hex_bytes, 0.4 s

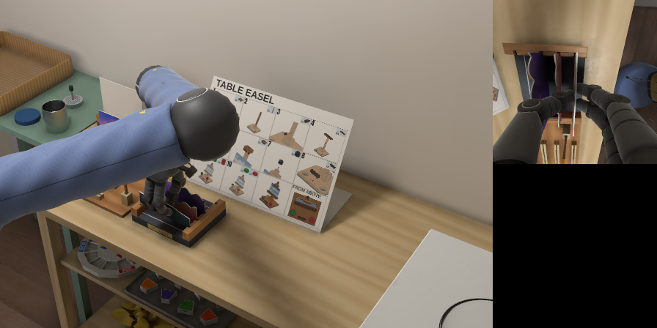R -201 1179 1447, -7 100 4, -58 0 -82, 0, tips 0 -10 176, 15 9 178, -15 10 178. Base. Camera 1269, 0 59 81, 100 0 0

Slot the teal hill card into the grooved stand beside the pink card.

7DB80383E80E8C27FEFFF800800800800800800800800800800800800
